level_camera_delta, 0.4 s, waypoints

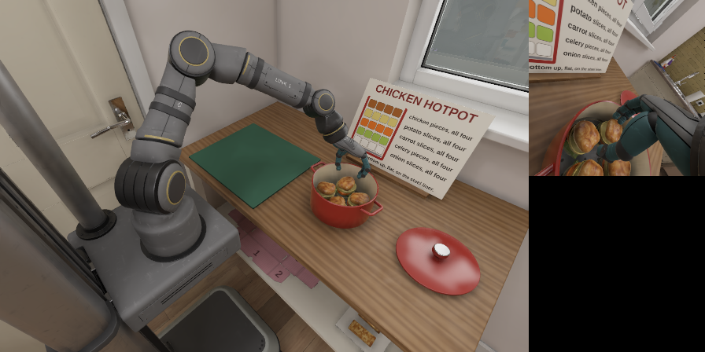R 220 508 578, 0 100 0, 88 0 -47, 47, tips 13 9 104, 18 69 105, 3 69 105. Base. Camera 625, -3 67 74, 100 4 0

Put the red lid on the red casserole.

R549474445500494500501t499500500i500499500m500500500 B500500500
